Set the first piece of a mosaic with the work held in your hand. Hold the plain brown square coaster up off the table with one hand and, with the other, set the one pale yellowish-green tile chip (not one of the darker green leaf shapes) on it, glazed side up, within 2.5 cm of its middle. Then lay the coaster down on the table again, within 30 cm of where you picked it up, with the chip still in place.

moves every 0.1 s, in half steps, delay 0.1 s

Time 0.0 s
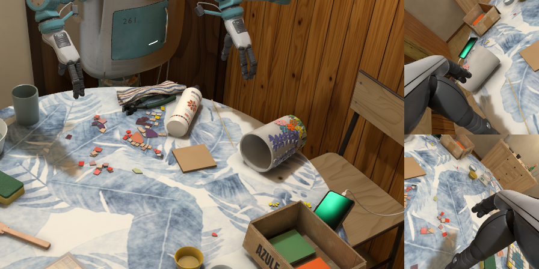C537 R428732603500600500555500417096t515488623i521606624m504606625e359653660 L540738645500600500445500583096t515512623i521394624m504394625e574708718

hold
Rt500499499i500502499
Rt500492497i500509496m500505498
Rt499485492i500517490m500513493
Rt500479487i500523484m500519487
Rt501482486m500518486
Rt498490491i500511490
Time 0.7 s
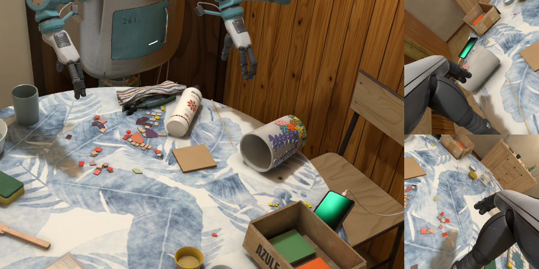C537 R428732603500600500555500417096t515471614i521623615m504621617e359653660 L540738645500600500445500583096t515512623i521394624m504394625e574708718

Rt500496494i500505494m500507494
hold
Ri500500499
R500494500e488510497 L500492500e495508498
R499478503e467518490 L498476501e488516497
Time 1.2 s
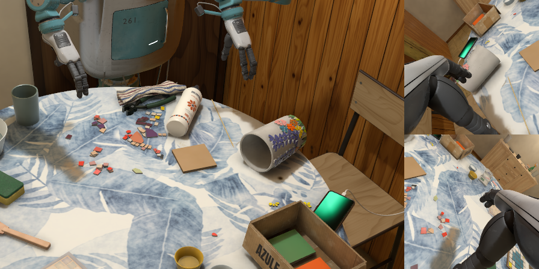C537 R428732603500600500555500417096t515464606i521630607m504631608e358654660 L540738645500600500445500583096t515512623i521394624m504394625e574708718

R497460503e460516487 L498460501499500498500e480512498
R498448501497500499500e463510485 L499450503e473502498
R500448500e471506484 L501450502500500500500e472498496
R501454497e478504483 L502456499e472498496
R501466497503500501500e484504478 L501466497e471500497
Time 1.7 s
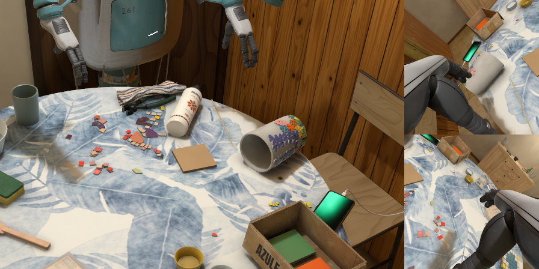C537 R428720603501600499555499417096t515464606i521630607m504631608e350657656 L540726646500600500445500583096t515512623i521394624m504394625e568709717

R501484497e488510477 Le471510499
Re494512485
L502504499e492512497
L502500499500500500500
hold
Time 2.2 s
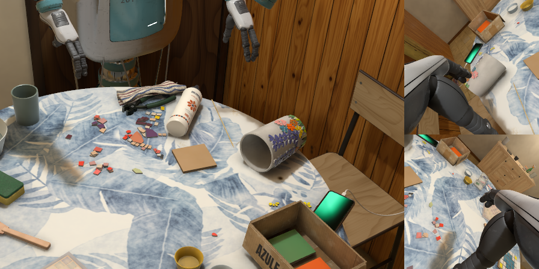C537 R428717603500600500555500417096t515464606i521630607m504631608e348659653 L540724645500600500445500583096t515512623i521394624m504394625e564712717

hold
Re495518493
Re490542487
Re489556483
Re490560482
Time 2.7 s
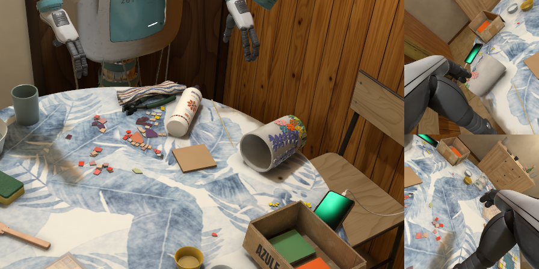C537 R428717603500600500555500417096t515464606i521630607m504631608e346666651 L540723645500600500445500583096t515512623i521394624m504394625e564712717

Rt500501502i500498502m500498502e496560480 Lt500499500i500501500m500502500
R485500485t500507507i500493506m500492506 L503504503500496506500t500493501i500507501m500507500e505494507
R467502464500502500500t500512510i500488510m500488510 L506512504501490513500t500489501i500512501m500512500e512492512
R471508447498504501500i500488510m500488510e501562487 L508516508501486519500t500486501i500514501m500512500e516492517
R485516439498508501500t500509506i500487509m500488509e522618460 L508516510502484521500t500487500i500512500m500512500e515494520
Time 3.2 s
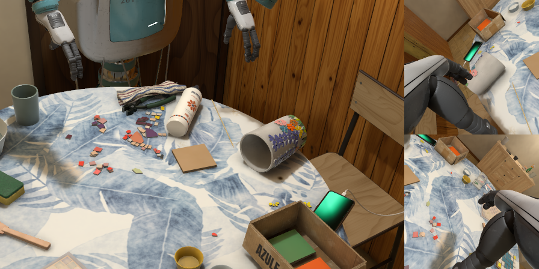C537 R424717598501600500555500416096t515472613i521622614m504622616e345681648 L540725646494600500441496581085t515504624i521404625m504403625e566710719

R513528449500508500500i500493504m500494503e552644443 L510518509503482523500t500497500i500501500m500501500e516496522
R556538472500508500500t500504502i500494503m500494503 L510520509501480523500t500486500i500508500m500506500e517496525
R593540493498506501500t500503502 L512522512502478525500t500497500i500503500e515502526
R608538504496506502500t500503502i500501500m500501500e599568445 L513522514503480527500t500497500e509512527
R606538510498506501500t500502500i500495502m500496501e596550455 L512522512501480528500t500496500i500502500e506520526
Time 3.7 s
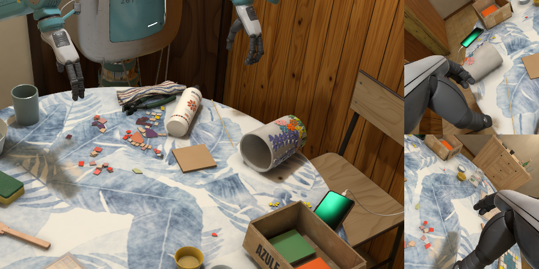C537 R437726589501600500549499413096t515480619i521611621m504612622e365710632 L542730649473596499430481569061t515490625i521415626m504412625e569711725

R604536510498506501500t500495497i500499500m500499500 L509522511500480526500t500501500i500500499m500501500
R604538510498506501500t500501500m501500500 L512524512502478525500i500499500m500501500
R603538508497504499500t500510504i500495502m500498501 L512522512502478525500i500499500
R602540509499504498500t500522507i500489504m500495501 L510522513502480525500
R602540509499506498500t500527505i500483504m500491501 L509524511502480525500
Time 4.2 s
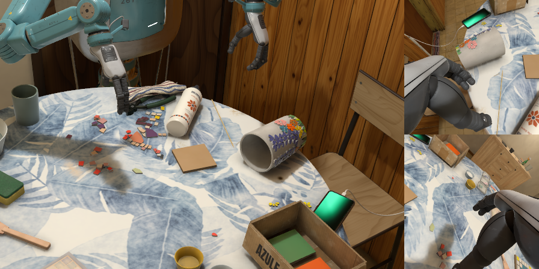C537 R461735591500600499545499411096t515482619i521609622m504611622e386719626 L544735651453588493425464556062t515491625i521414625m504414625e570716731

R603538508499506498500t500494498i500506498m500502500 L509524511503480527500
R603538508497506499500 L510524513503480527500
R602540509497504499500 L510524513502480525500
R602540509499504498500 L510524513502478525500
R599546508499506498500 L510524513502478525500
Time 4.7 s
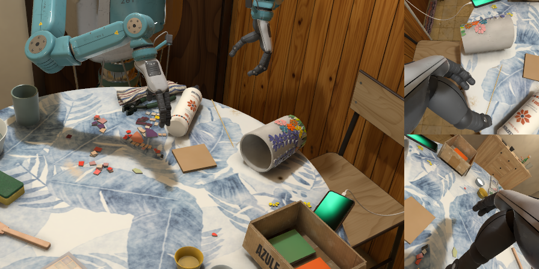C537 R492746594500600498540498408096t515484621i521610622m504611623e416725627 L546741655434573483427444539062t515491624i521414625m504414625e570723740

R593556509 L508524514500480526500
R578570506497504499500e563508526 L508524514500480526500
R560586503 L508524514502480525500
R539594501499502498500 L507522512502480525500
R518594501 L507522512503482523500
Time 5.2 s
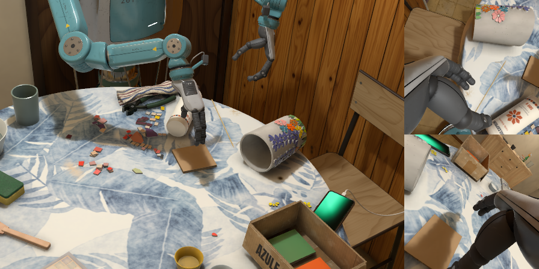C537 R512764596500600497537498407096t515483620i521611622m504611623e433729635 L547747658423556470437427526062t515491624i521415625m504414625e569728748

R504580500 L507518510501484519500
R497560499 L505514507500488515500
R497538499 L502510506500492511500
hold
R498506501
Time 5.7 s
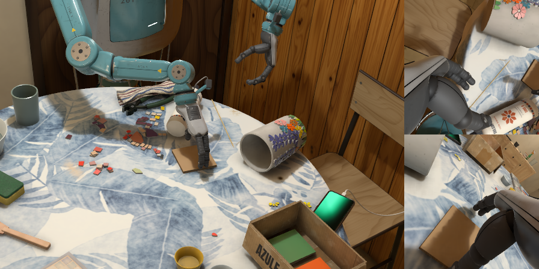C537 R514779596500600497536497407096t515483620i521611622m504611623e433733638 L549750660419545462445418518062t515491624i521415625m504414625e568731752

hold
hold
hold
R496504500
R494508500
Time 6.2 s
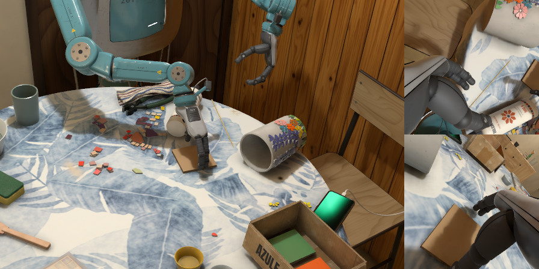C537 R514780596501600497536497407096t515483620i521611622m504611623e433733638 L549750660419545462446418518062t515491624i521415625m504414625e568731753

R494510500502502499500
R496510502
R498510501
R500512500
R500512500
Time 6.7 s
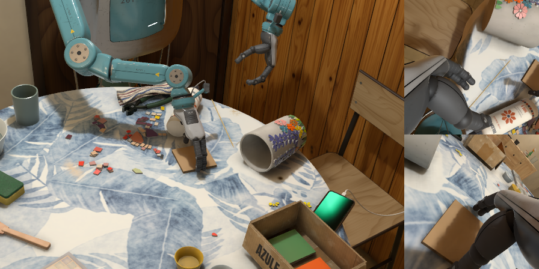C537 R512783596501600498536498407096t515483620i521611622m504611623e432735639 L549750660419545462446418518062t515491624i521415625m504414625e568731752

R500510500
R500510500
R500510500
R500500500
Rm500501500
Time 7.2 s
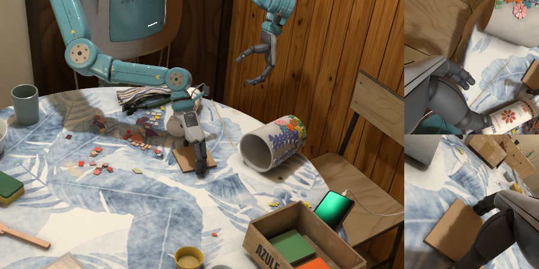C537 R513785596501600497536497407096t515483620i521611622m504611623e432735639 L549750660419545462446418518062t515491624i521415625m504414625e568731752

R500500500500500500500
hold
hold
hold
hold
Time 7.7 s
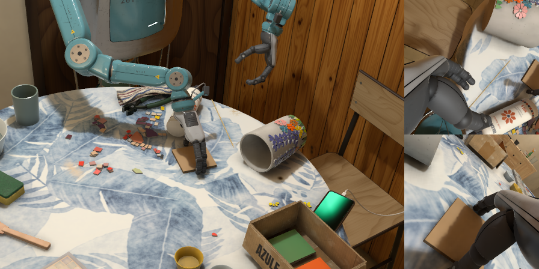C537 R513785596501600498536497407096t515483620i521611622m504612623e432735639 L549750660419545462446418518062t515491624i521415625m504414625e568731752

R500498500
R500496500
hold
hold
hold
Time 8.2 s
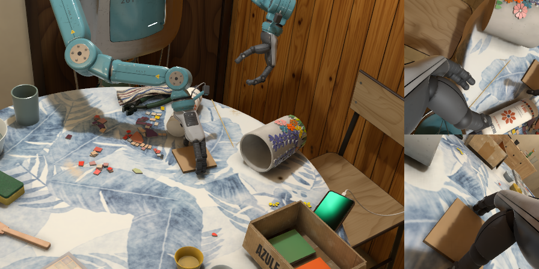C537 R513784596501600498536497407096t515483620i521611622m504612623e432735639 L549750660419545462446418518062t515491624i521415625m504414625e568731752

Rt501510504i500492503m500491502
Rt501506503i501491503
Rt502509503m500491501
Rt502507502i501491502m500491501
Rt502507502i500491502m500491501
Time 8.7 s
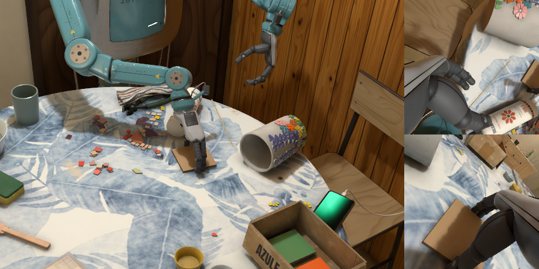C537 R513784596501600498536497407096t516489623i522603624m504603625e432735639 L549750660419545462446418518062t515491624i521415625m504414625e568731752

Ri500491502m499491501
Ri500491501m499491500
Ri500491501m499491500
Rm499491500
Rt500510502i500494501m500491500
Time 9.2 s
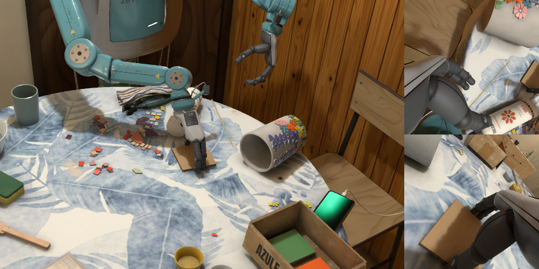C537 R513784596501600498536497407096t518486622i522597625m503597625e432735639 L549750660419545462446418518062t515491624i521415625m504414625e568731752

Ri500495501
hold
R500498500 Lt500498500i500503500m500503500
R500478500500496500500 L496500495501494508500t500492500i500508500m500508500
R500450500500492500500 L492502490500488515500t500488500i500512500m500512500
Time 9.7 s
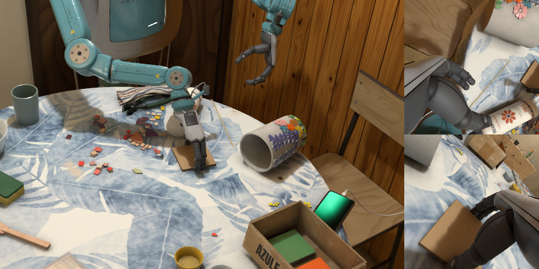C537 R513784596501600498536497407095t518487622i522597625m503597625e432735639 L549750660419545462446418518061t515491624i521415625m504415625e568731752

R502422504500488500500 L486502487500482522500t500489500i500512500m500512500
R505408511500484500500 L483502485503480527500t500498500i500502500m500501500
R511410530500480500500 L482502484504478529500t501488498i500508499m500504499
R517418551500478500500 L484502483504476529500t500498500i500502500m500503500
R525434570500476500500e510482492 L482502484502476530500t500499500i500501500m500502500
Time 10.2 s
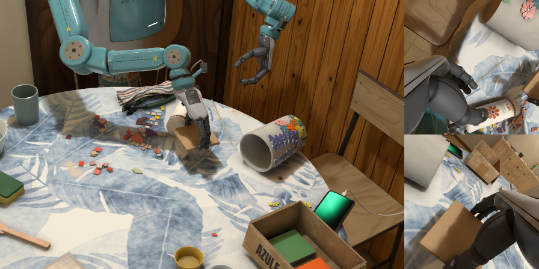C537 R514765599502600497547497412095t518487622i522597625m503597625e430730635 L545750656419529449461408509039t515480624i521427625m504425625e565735752

R530448581501474502500 L482502484501478528500t500491498i500507498m500504499
R530462587501472502500 L482504484501478528500t499500500i501500500m500501500
R531468589502474499500 L482502484501478528500t500494499i500505500m500503500
R528474582502478499500 L483502485503480527500t500505501i500496501m500500501
R525476570501480502500 L484502487503482523500
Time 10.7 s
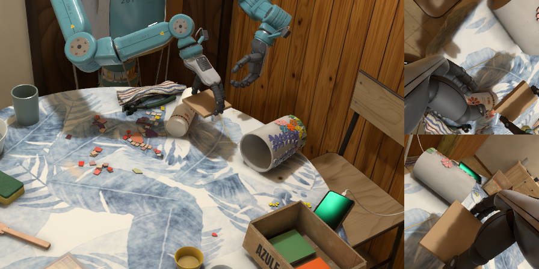C537 R522751623502600498568497427095t518487622i522597625m503597625e436728636 L540750650427508432488401502026t515473624i521433625m504430625e559741752

R517482551501484502500 L489500489501486517500t500504501m500499500
R513488536500490500500 L491500493501490513500
R506496519 L494500496501494508500
R502498506500498500500
hold
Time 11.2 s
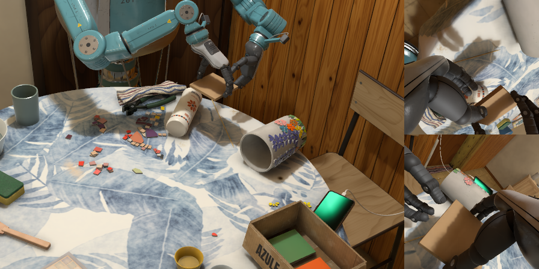C537 R525747633502600498575497434095t518487622i522597625m503597625e439727637 L538750648434500425501400500032t515477624i521429625m504430625e557744753

R499500498
hold
hold
L490500491499500498500t500494500i500504500m500505500
L480500483
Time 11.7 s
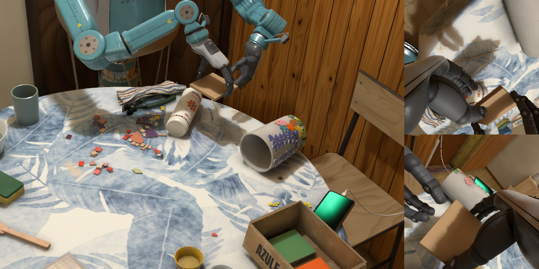C537 R525747633502600498575497434095t518487622i522597625m503597625e439727637 L538750648434500425501400500032t515477624i521429625m504430625e557744753

L475500478t500494500i500504500m500505500
L476500480t500495500i500505500m500505500
L480500484t500496500m500505500
L485500489t500496500i500505500m500505500
L492500492t500495500i500505500m500505500
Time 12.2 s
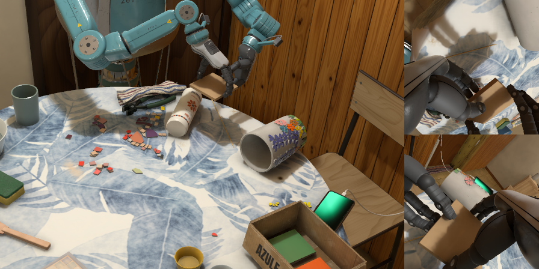C537 R525747633502600498575497434095t518487622i522597625m503597625e439727637 L532750643434500425500400500017t516469625i521436625m504437625e555745748

L497500497i500505500m500505500
Lt499495500i500505500m500505500
Lt499495500i500505500m500505500
Lt499500500i500505500m500500499
Lt500497499i500501500m500502499
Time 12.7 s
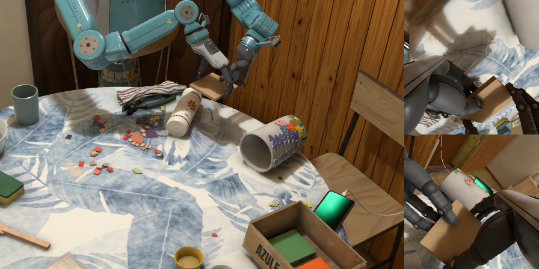C537 R525747633502600498575497434095t518487622i522597625m503597625e439727637 L531750642434500425500400500006t515464625i521442626m504443626e554745747

Lt501485494i499508496m500505497
Lt503473488i499515493m500509496
Lt504466483i498521490m500512494
Lt504468484
Lt505469485
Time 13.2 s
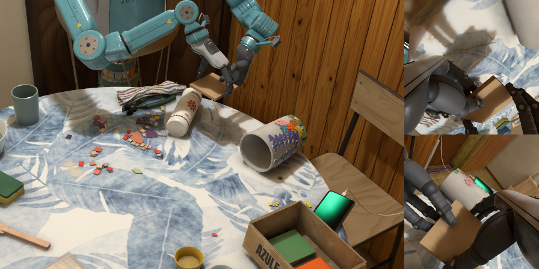C537 R525747633502600498575497434095t519487622i522597625m503597625e439727637 L531750642434500425500400500003t515462624i522444625m504443625e554745747

hold
Li495520490
Lt503468484
hold
Li499520490
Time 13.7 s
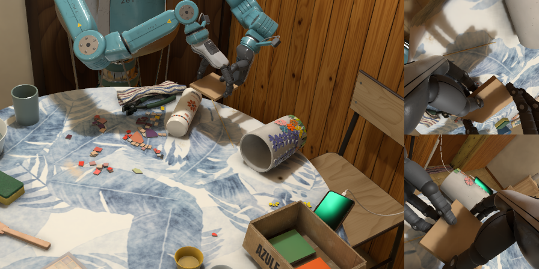C537 R525747633502600498575497434095t519487622i522597625m503597625e439727637 L531750642434500425500400500003t515462624i520444625m503444625e554745747

hold
hold
hold
hold
Rt499505501i500497500m500496500
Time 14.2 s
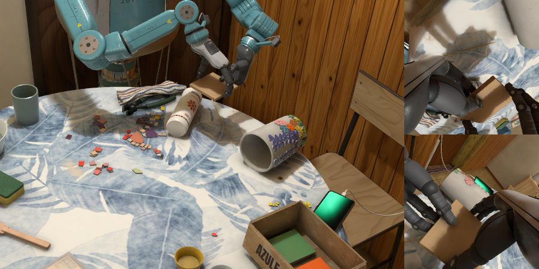C537 R525747633502600498575497434095t519487622i522597625m503597625e439727637 L531750642434500425500400500003t515462624i518444625m502444625e554745747

R500498500t501500500i500501500m500499500
Rt500499500m500501500
Rt500498500i500502500m500502500
Rt500498500i500502500m500502500
R500498500t500498499i500503500m500503500
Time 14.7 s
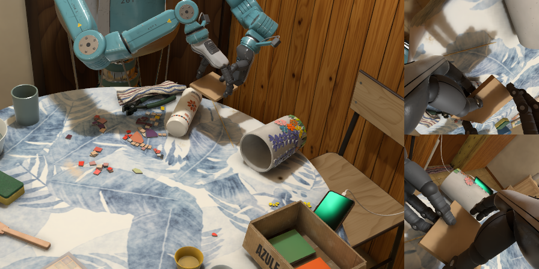C537 R525747633502600498575497434096t519484622i522599625m503598625e439727637 L531750642434500425500400500003t515462624i518444625m502444625e554745747

R500488500t499496498i500508498m500509499
R500478500t497494496i500510496m501512497
R500476500t497498499i499508497m501510498
R500480500t499502500
R500488500t501503501
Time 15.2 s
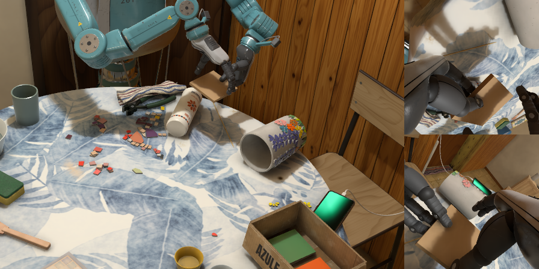C537 R525743633502600498575497434096t516479619i521610622m504611623e440725637 L531750642434500425500400500002t516462624i518444625m503445625e554745747

hold
Rt501501500
Rt498501500
hold
Ri499499500m500493501
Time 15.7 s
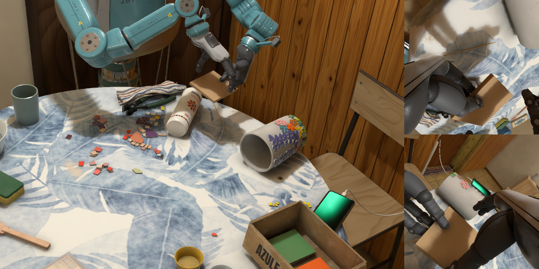C537 R525742633502600498575497434096t517483620i521611622m504611623e440725636 L531750642434500425500400500002t516462624i518444625m503445625e554745747

Rt499502501i497498501m500467497
Rt500503502i496496501m501443478
Rt500506503i496496502m502442456
Rt500504502i497497501m501465459
hold
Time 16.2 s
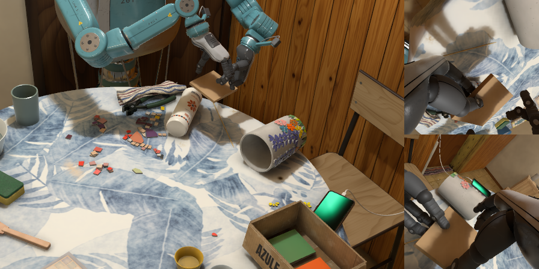C537 R525742633502600498575497434077t515487622i517607623m505549593e440725636 L531750642434500425500400500002t516462624i518444625m503445625e554745747

Rm501497493
Rm501499494
hold
R497500497500502500500t500508501i500490502m500500496e495494493 L500500500499500498500
R483498485500510500500t500514501i500485502e484486483 L500500500497500497500
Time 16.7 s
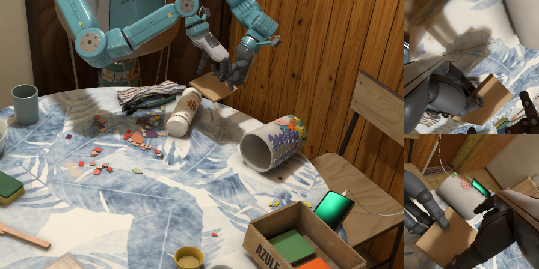C537 R525742633502600498575497434072t515488623i516606623m507544575e440724636 L531750642434500425500400500002t516462624i518444625m503445625e554745747

R467496468502520499500t500515499i500483497e473480472 L500500500497500497500
R452496453502528499500t500513494i500487492e461474464 L500500500494500496500
R444496443500534500500t500512487i500488485e459478470 L500500500493500494500
R441498442501536502500t500511485i500489486e461490480 L500500500492500492500
R442502444501536502500t501510488i501490491 L500500500493500494500
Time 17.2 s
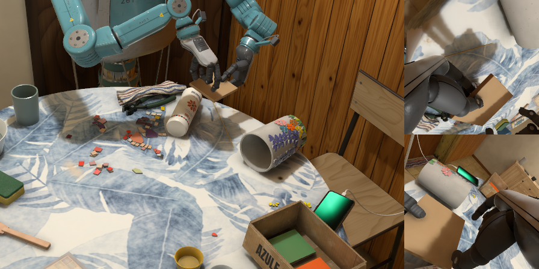C537 R516741624502600498561497421040t516509619i516583617m506544574e432720630 L531750642434500425496400504002t516462624i518444625m503445625e554746748

R445510447501536502500t501512493i501490496 L500502500494500496500
R450514449500538500500t501510497i501491499 L500500500496500495500
R453518450500538500500t500505499 L501500502497500497500
R455522454500536500500 L500500500497500499500
R458528457501536502500 L500500500
